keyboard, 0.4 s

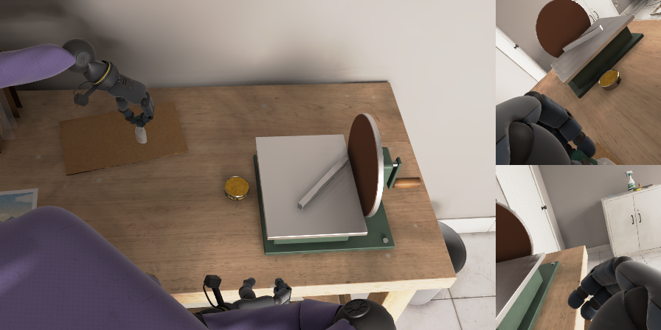R 86 1019 494, 14 57 81, 99 0 -17, 37, tips 17 14 106, 26 66 107, 7 66 107. L -203 967 879, 5 100 0, -100 5 -2, 2, tips 17 -30 106, 26 -48 106, 7 -48 106. Camera 1104, 4 79 61, 100 -5 0

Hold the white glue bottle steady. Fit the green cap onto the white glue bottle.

L> a45 f33 w50 q6 x2
